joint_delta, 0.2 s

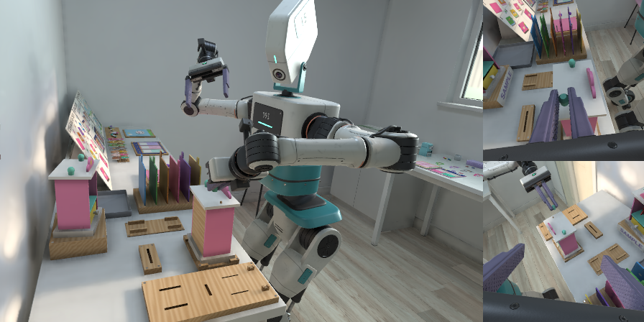R joints 81 43 -24 123 -69 93 39, 345 -81 1178, 23 73 -64, 77 -54 -35, 128. L joints 118 75 -119 91 -29 77 -83, 437 273 999, 1 -82 -58, -100 -1 -1, 16. Torso joints 295. Base. Camera 738 997 1305, -44 -85 -29, -90 43 9

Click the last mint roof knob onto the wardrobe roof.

R501500499500499500501500 L500550497560473471526484 B500500500
